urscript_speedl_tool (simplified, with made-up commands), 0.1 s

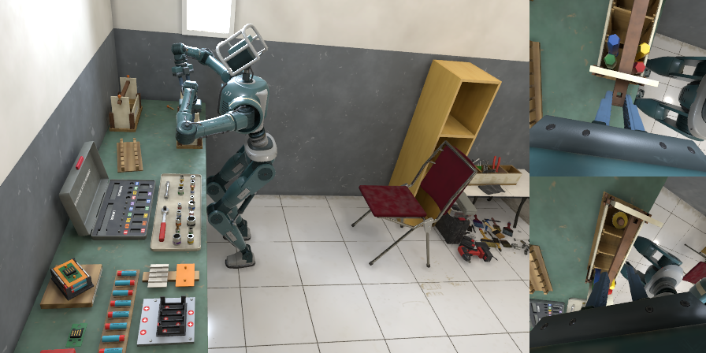R -347 870 2120, 22 96 -15, 73 -6 68, 31. L -288 953 1887, -5 97 25, 98 0 18, 19. Base. Camera 1143, 6 56 83, 99 -11 0

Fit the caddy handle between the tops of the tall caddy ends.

right: speedl(in_tool([0.000, 0.000, 0.000, 0.00, 0.00, 0.00]), a=5)
right: rq_move(182)
left: speedl(in_tool([0.048, 0.002, 0.015, 0.00, 0.00, 0.00]), a=5)
left: rq_move(255)
set_base([0.000, 0.000, 0.00])
